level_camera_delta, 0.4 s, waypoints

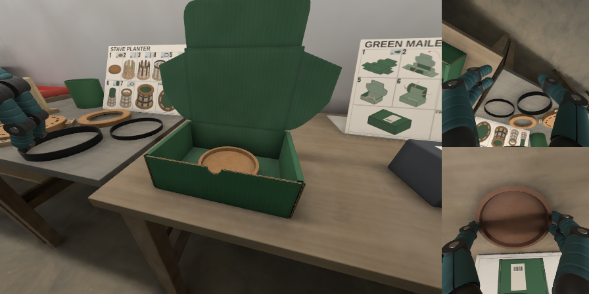R 681 195 248, 3 99 13, -96 -1 28, 115, tips 0 -69 146, 12 63 147, -12 63 147. L -273 73 145, -3 99 13, -97 0 -26, 75, tips 0 47 146, 12 -46 147, -12 -46 147. Base. Head -15 31. Camera 994, 0 52 86, 100 0 0

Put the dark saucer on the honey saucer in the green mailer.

R452444503499489499485t500515503i500489502m500486502 L500500500500500500499t500500500i500500500m500500500 B500500500 E501500
